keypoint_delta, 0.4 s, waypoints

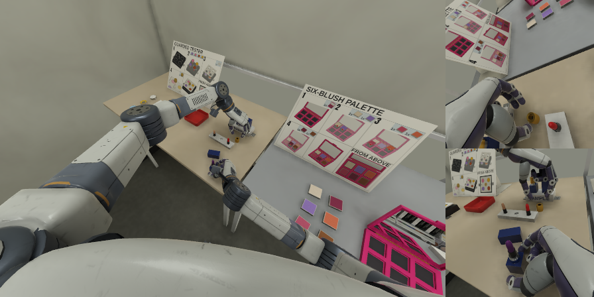R -38 577 338, -64 67 37, 50 0 86, 29, tips 15 16 124, 15 77 125, 7 44 75, -10 40 66, -21 39 59. L 74 532 511, 0 100 0, -95 0 30, 35, tips 15 -21 124, 23 -72 125, 6 -72 125, -10 -40 66, -21 -39 60. Base. Head 9 52. Camera 593, 0 79 62, 100 0 0

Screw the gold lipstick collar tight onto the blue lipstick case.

R499499501502500504498500496t500500500r500500499l500500500 L502541499493499501501499498t500501500i500500500m500499500r500500500l500500500 B500500500
